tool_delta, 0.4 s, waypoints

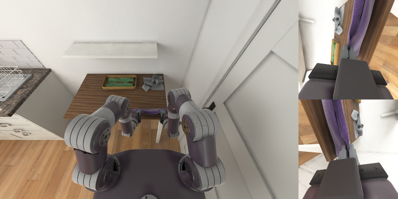R 104 747 452, -19 41 90, 0 -91 41, 11. L -79 747 456, 24 42 88, 0 90 -43, 7. Base. Head 0 52. Camera 845, 0 79 61, 100 0 0

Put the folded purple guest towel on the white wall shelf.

R506639467510497501497 L508363464490497498498 B500500500
